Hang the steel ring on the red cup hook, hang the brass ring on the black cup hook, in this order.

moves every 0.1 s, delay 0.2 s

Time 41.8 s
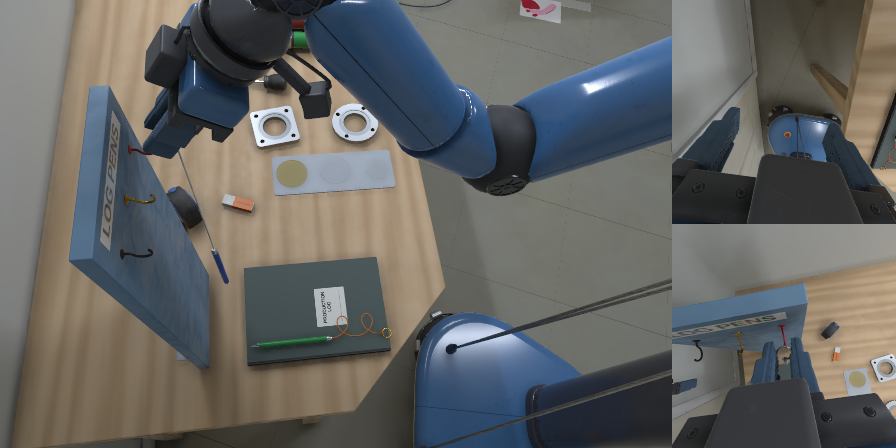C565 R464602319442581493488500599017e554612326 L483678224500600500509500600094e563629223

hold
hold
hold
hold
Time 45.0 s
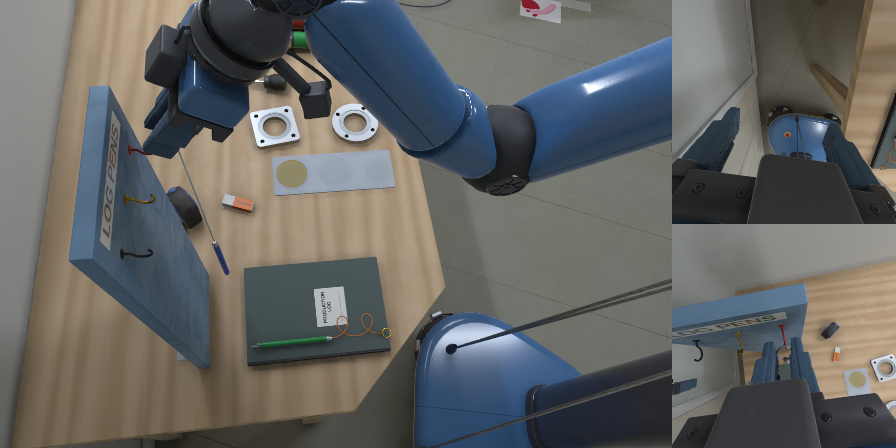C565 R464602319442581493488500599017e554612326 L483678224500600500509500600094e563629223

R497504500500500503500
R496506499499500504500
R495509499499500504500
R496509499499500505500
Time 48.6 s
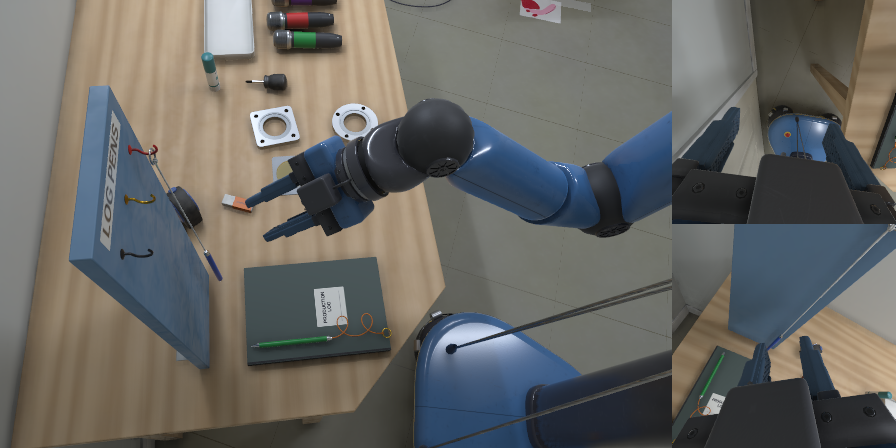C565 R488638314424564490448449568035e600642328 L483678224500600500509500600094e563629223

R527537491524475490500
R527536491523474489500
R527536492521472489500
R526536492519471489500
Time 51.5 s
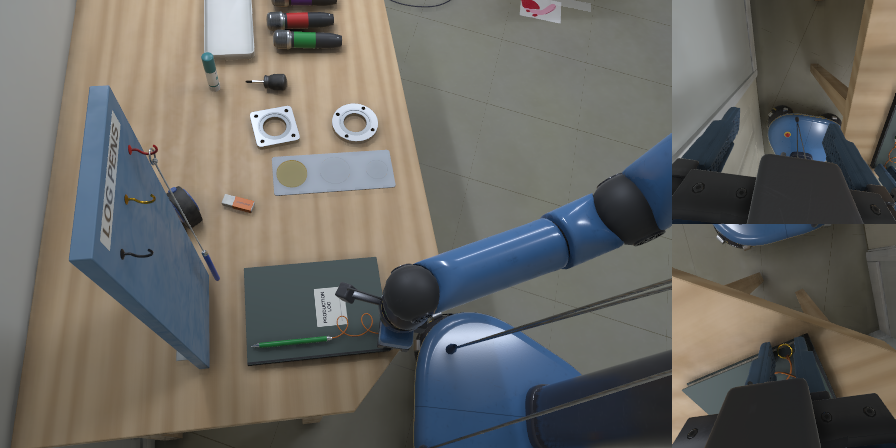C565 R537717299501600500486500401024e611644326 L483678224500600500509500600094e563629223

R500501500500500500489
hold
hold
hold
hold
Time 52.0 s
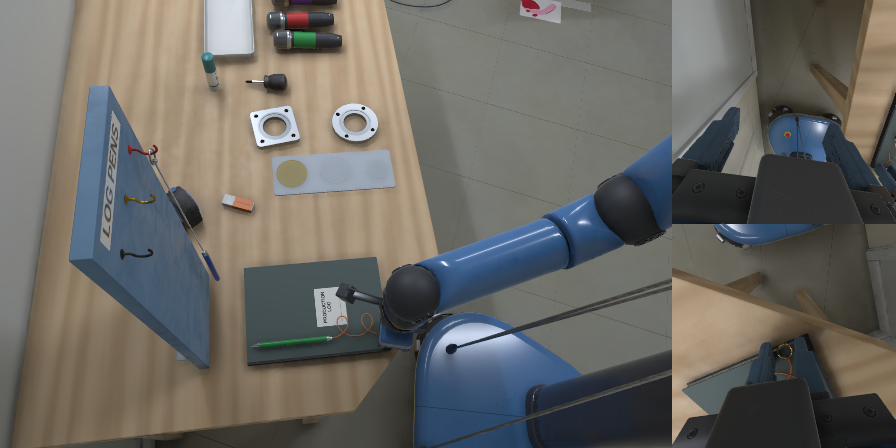C565 R537717299500600500486500401018e611644326 L484678224500600500509500600094e563629223

hold
R500497500
R499491500500501500500
R495481499500506502500
R491471498499512503500
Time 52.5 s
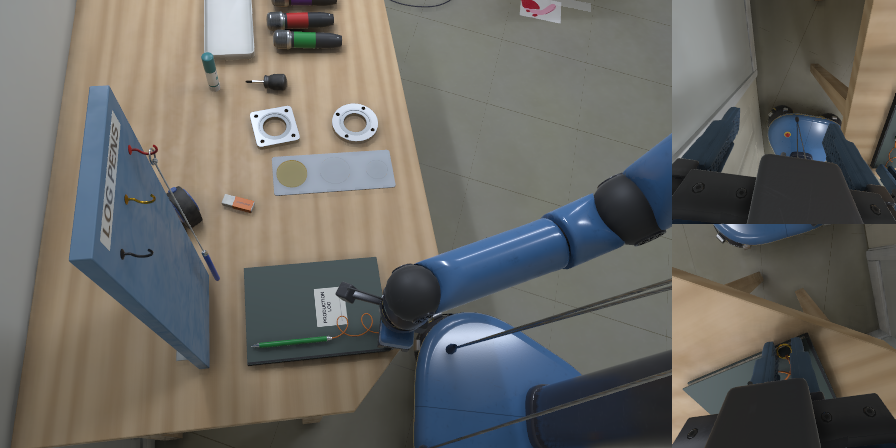C565 R537716299500600500485500401017e611644326 L483678224500600500509500600094e563629223

R484463497498521505500
R477459497497529507500
R473457497496533507500
R471457496495534507500
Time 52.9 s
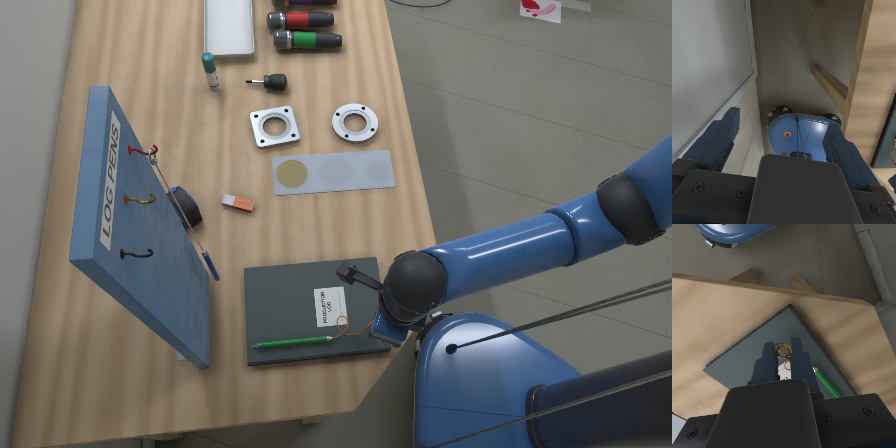C565 R530700298492600498456495411017e610644326 L484678224500600500509500600094e563629223

R471457496494535507500
R471457496493535508500
R472457496492534508500
R472456497490534507500
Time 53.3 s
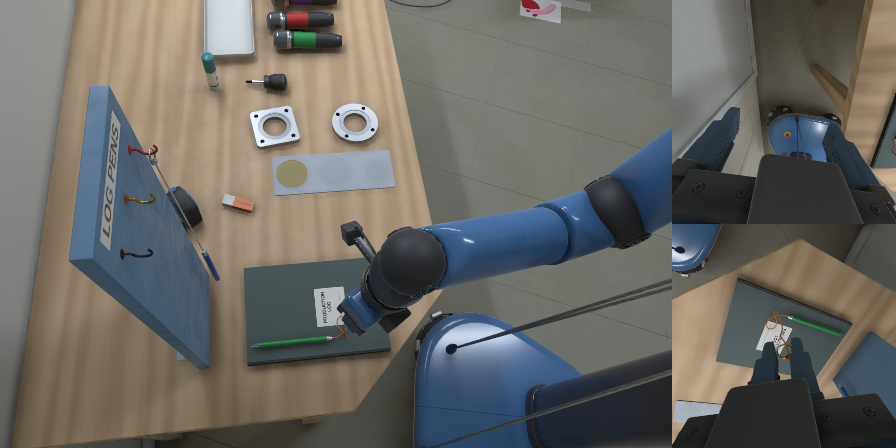C565 R518683297481598497421483441017e605643324 L483678224500600500509500600094e563629223

R472456497489534507500
R472457496488534507500
R471457496486533507500
R471456496485532507500
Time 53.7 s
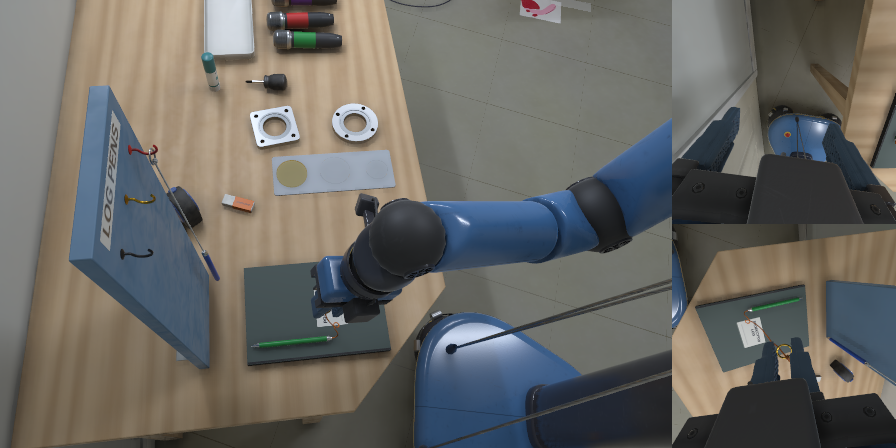C565 R506664295467594496406467492017e596640321 L483678224500600500509500600094e563629223

R472456496485532507500
R472456496484532507500
R472456496482531507500
R472456496481530506500
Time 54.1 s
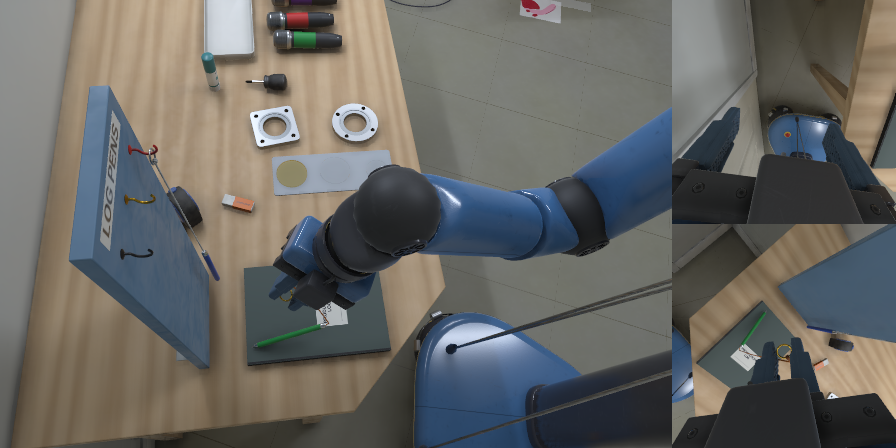C565 R491642294453588494423462551017e583634317 L483678224500600500509500600094e563629223

R473457496481528506500
R475458497481526506500
R479460498483522505500
R483462499485519504500
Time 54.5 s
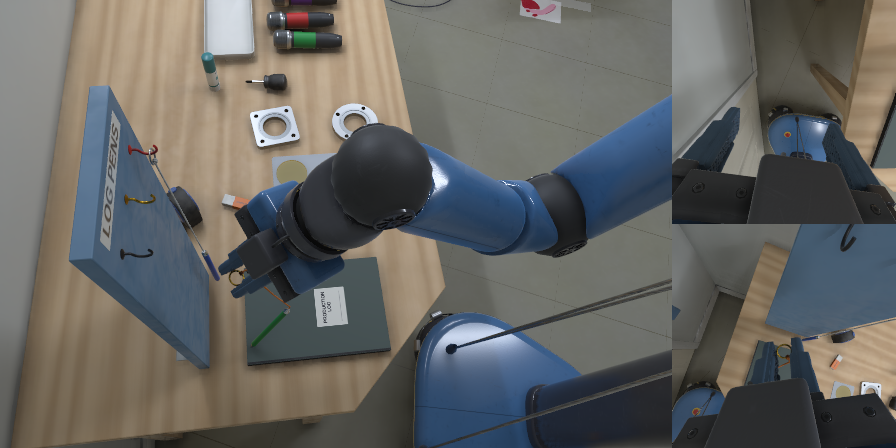C565 R479623292442581493457477587017e572627314 L483678224500600500509500600094e563629223

R486464499487516503500
R487466499489513503500
R487473499491510503500
R487482499494507502500
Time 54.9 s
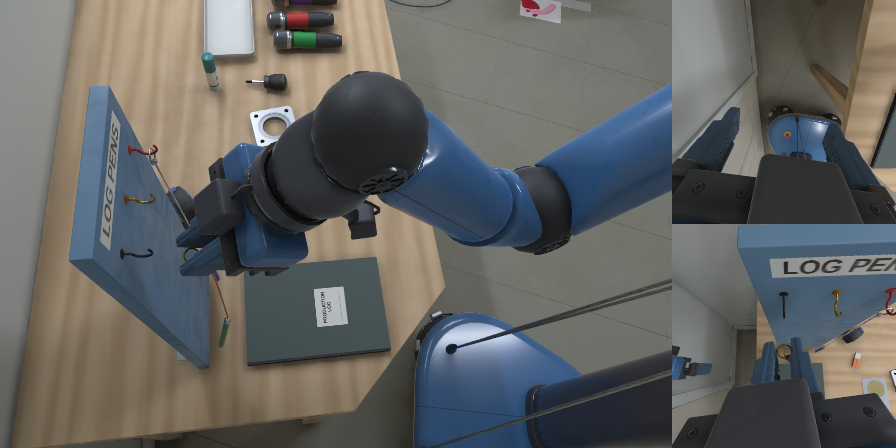C565 R472606292435576492481494598017e563620312 L483678224500600500509500600094e563629223

R490491499497504501500
R493497500
hold
hold
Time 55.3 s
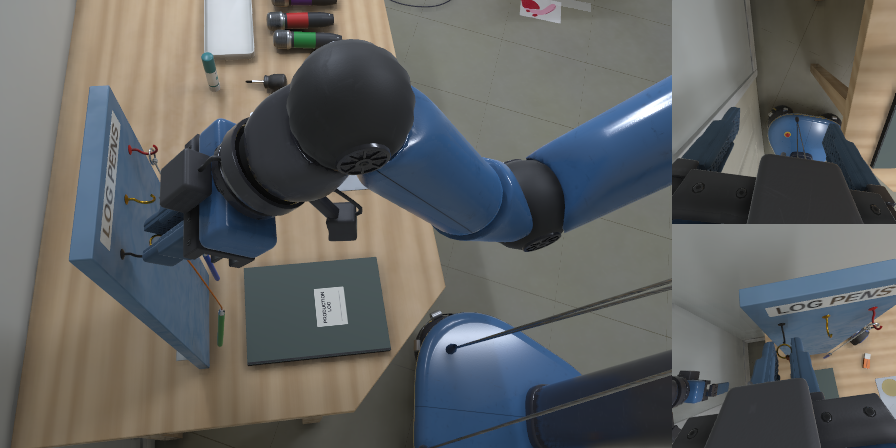C565 R468602291434574492488500599017e560616312 L483678224500600500509500600094e563629223

hold
hold
hold
R500500499
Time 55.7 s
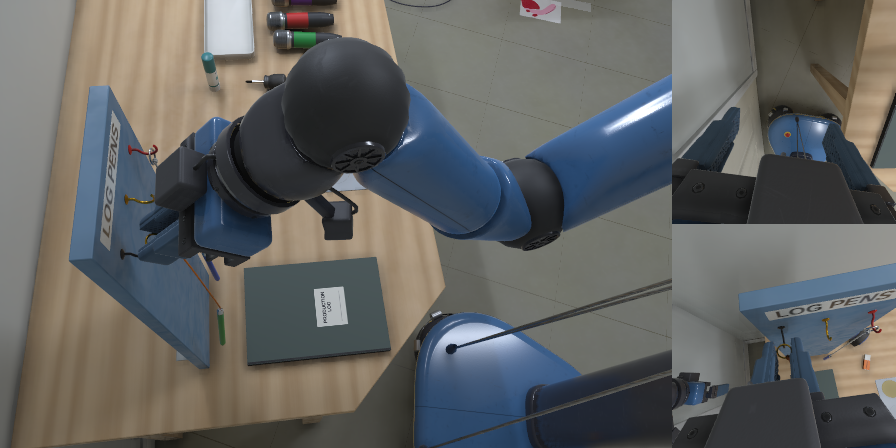C565 R468602292433574492488500599017e559616312 L483678224500600500509500600094e563629223

hold
hold
hold
hold
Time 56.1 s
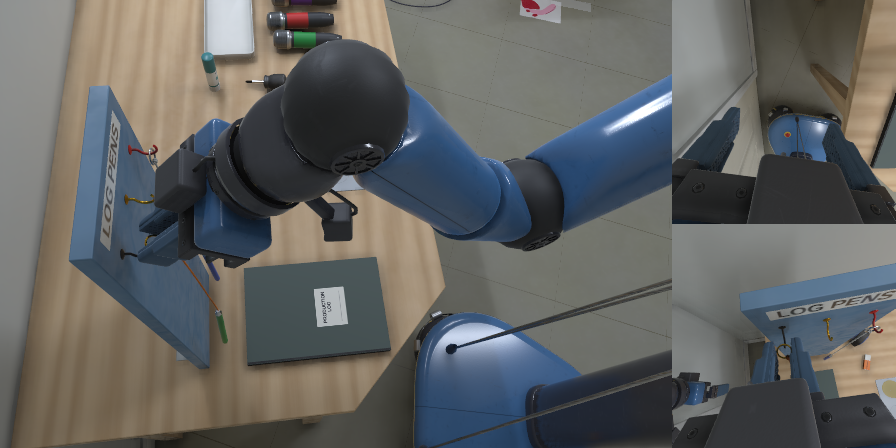C565 R467602291434574492488500599017e559616311 L483678224500600500509500600094e563629223

hold
hold
hold
hold
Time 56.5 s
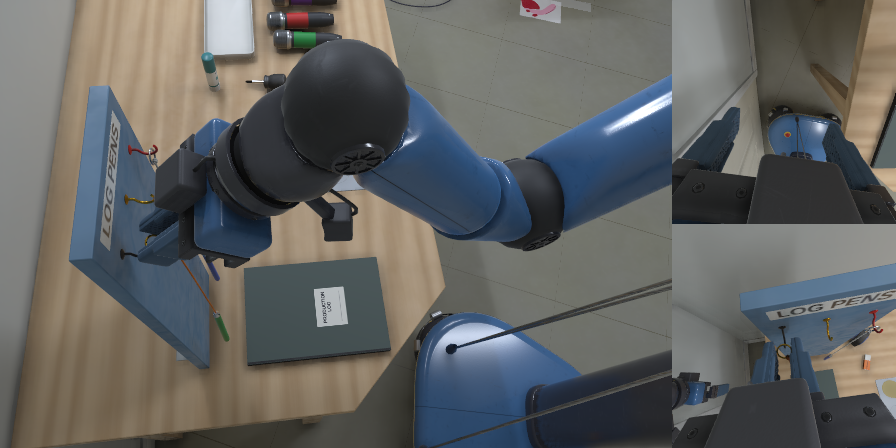C565 R467602291434574492488500599017e559616311 L483678224500600500509500600094e563629223

hold
hold
hold
hold
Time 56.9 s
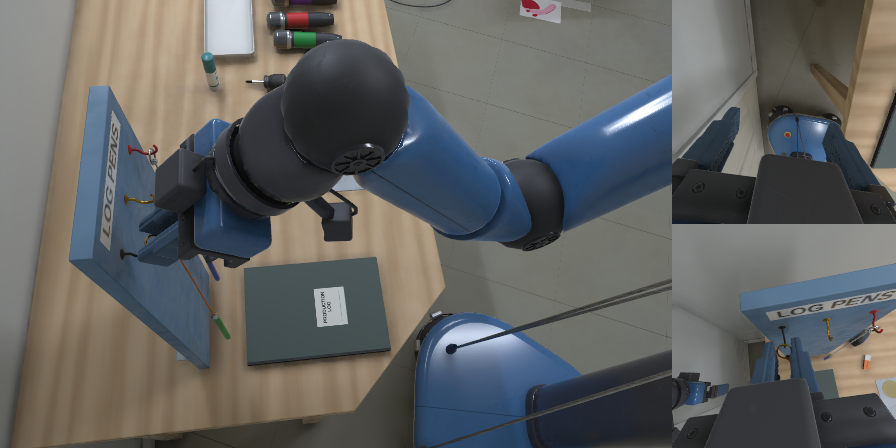C565 R467602291434574492488500599017e559616311 L483678224500600500509500600094e563629223

hold
hold
hold
hold
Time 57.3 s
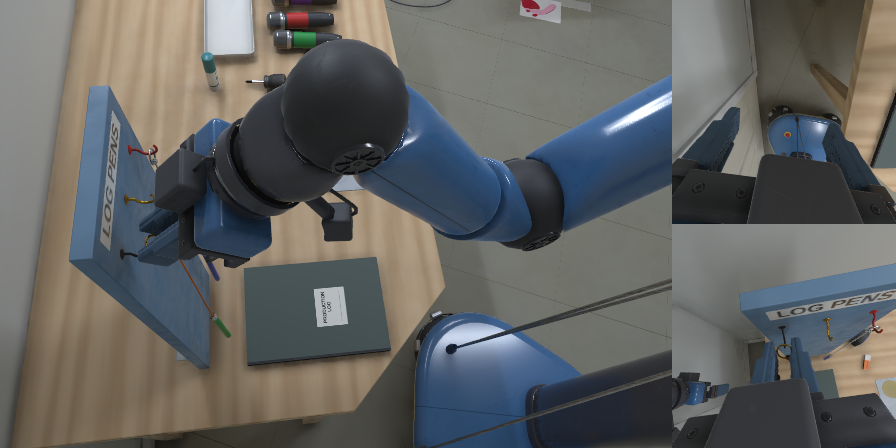C565 R467602291434574492488500599017e559616311 L483678224500600500509500600094e563629223

hold
hold
hold
hold
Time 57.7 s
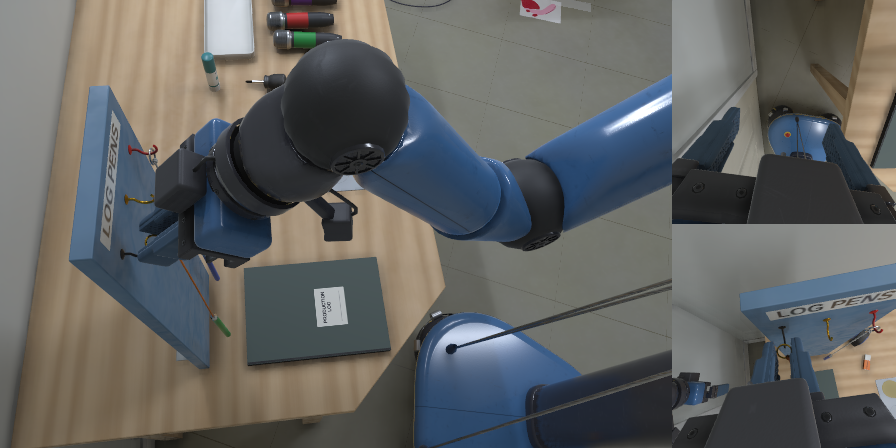C565 R467602291434574492488500599017e559616311 L483678224500600500509500600094e563629223

hold
hold
hold
hold
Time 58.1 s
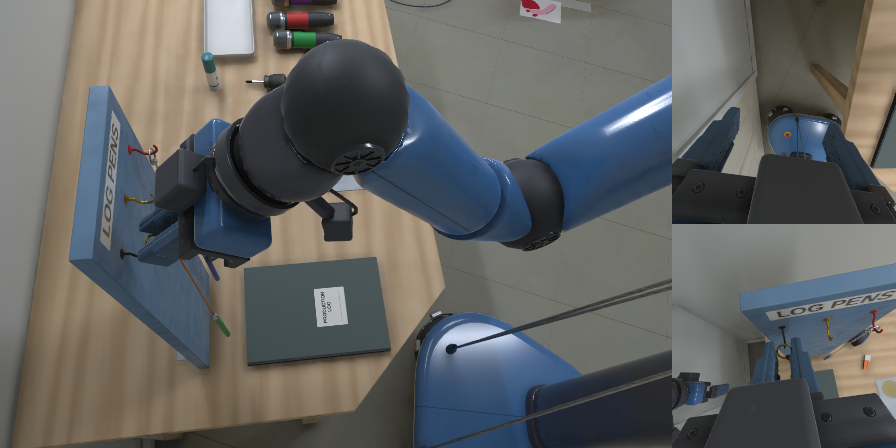C565 R467602291434574492488500599017e559616311 L483678224500600500509500600094e563629223

hold
hold
hold
hold
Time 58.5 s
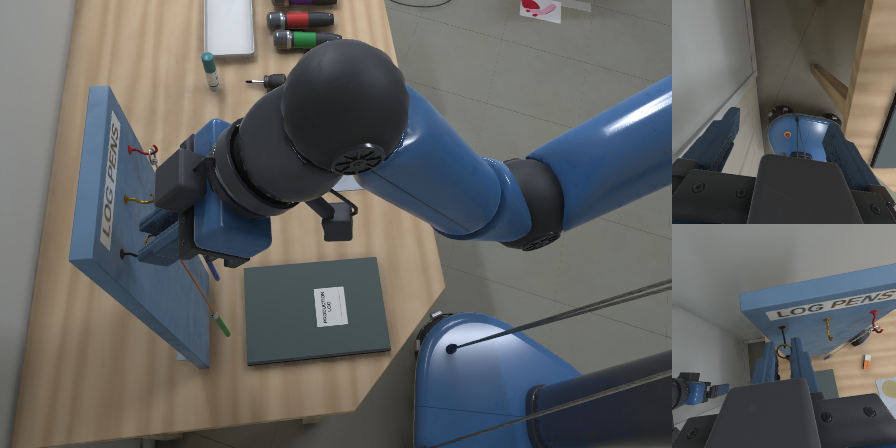C565 R467602291434574492488500599017e559616311 L483678224500600500509500600094e563629223

hold
hold
hold
hold
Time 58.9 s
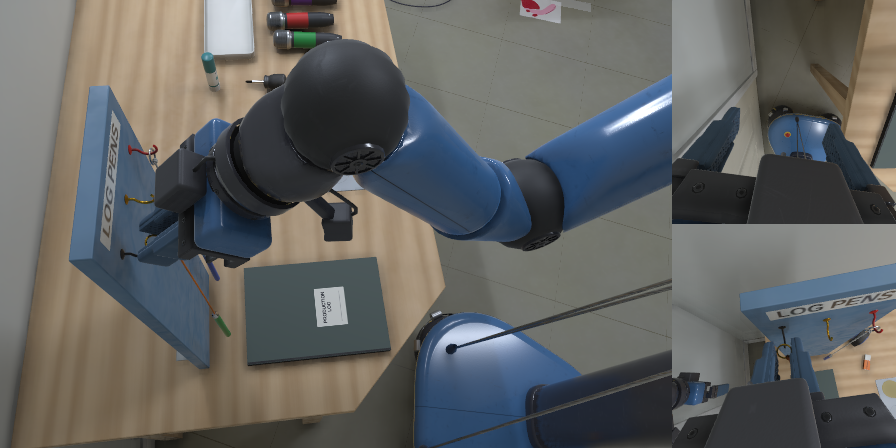C565 R467602291434574492488500599017e559616311 L483678224500600500509500600094e563629223

hold
hold
hold
hold
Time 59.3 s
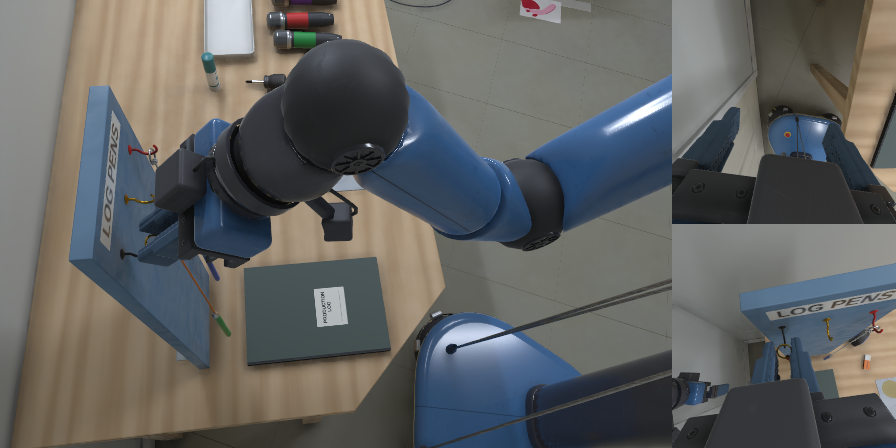C565 R467602291434574492488500599017e559616311 L483678224500600500509500600094e563629223

hold
hold
hold
R499502500500500501500
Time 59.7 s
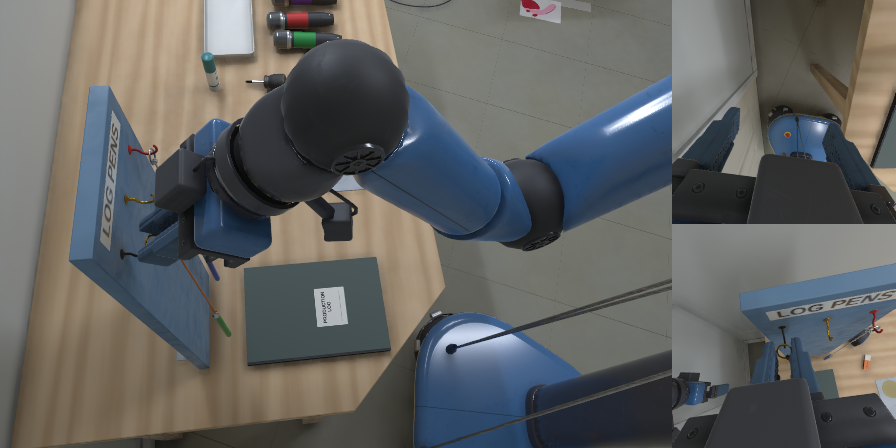C565 R467602291434574492488500599017e559616311 L483678224500600500509500600094e563629223

R498504499499500502500
R497506499499500503500
R496508499500500504500
R497508499499500505500
